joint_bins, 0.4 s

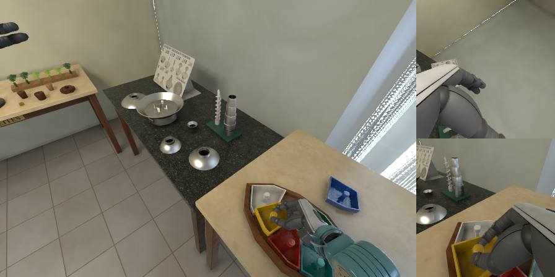R joints -6 31 -23 131 10 -57 71, 388 -128 94, 18 60 -78, 96 -29 0, 5, tips 16 31 124, 17 58 126, 7 45 63. L joints -1 44 62 131 94 -61 88, 365 400 529, 54 -83 17, -84 -53 9, 96, tips 15 12 123, 21 -106 124, 4 -106 125. Torso joints 387. Base. Camera 124 17 608, 71 15 -69, 20 -98 0

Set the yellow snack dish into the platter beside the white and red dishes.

126 123 126 129 115 123 128 0 128 128 128 128 128 128 128 128 128 128 128 128 128 128 128 128 255 128 128 128 128 128 128 128 128 128 128 128 128 128
